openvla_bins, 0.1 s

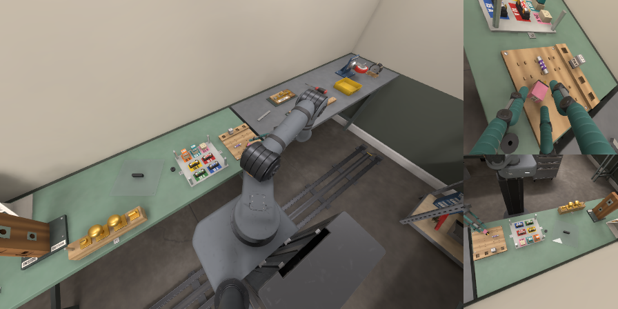R 138 -65 1008, -71 15 69, -53 -75 -39, 47. Base. Camera 841, 0 -57 -82

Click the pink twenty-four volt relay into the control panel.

124 128 132 128 128 128 93 128 128 128
